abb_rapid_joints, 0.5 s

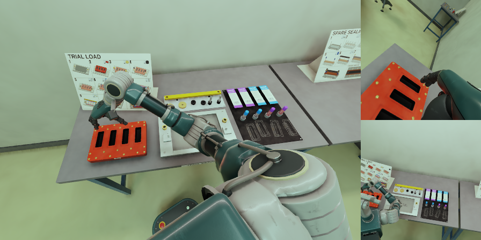R joints 40 11 -35 94 49 -86 -23, 540 60 1028, -1 -1 -100, 39 92 -1, 96, tips 15 -12 123, 23 106 124, 6 106 125, -10 40 66, -22 39 59. Torso joints 832. Base. Head -30 56. Camera 116 -37 1541, 48 -28 -83, -50 -87 0
MoveAbsJ [39.6,11.0,-34.7,93.7,49.2,-86.0,-22.9], vmax, fine, tool0;
g_MoveTo 96.0;
Set_thumb [15.1,-12.3,123.0];
Set_index [23.2,105.6,124.3];
Set_middle [5.9,106.3,125.3];
Set_ring [-9.7,40.1,66.0];
Set_little [-21.5,39.4,59.3];
Set_torso [831.6];
Set_base [0.0,0.0,0.0];
Set_head [-29.9,56.1];

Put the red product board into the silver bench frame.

MoveAbsJ [39.2,9.5,-34.8,93.8,48.3,-85.9,-23.1], vmax, fine, tool0;
Set_thumb [14.9,-12.0,123.1];
Set_index [23.1,105.7,124.2];
Set_middle [6.0,106.3,125.3];
Set_ring [-9.7,40.4,66.2];
Set_little [-21.4,39.4,59.3];
Set_base [-0.1,-0.2,0.0];
Set_head [-29.7,56.0];
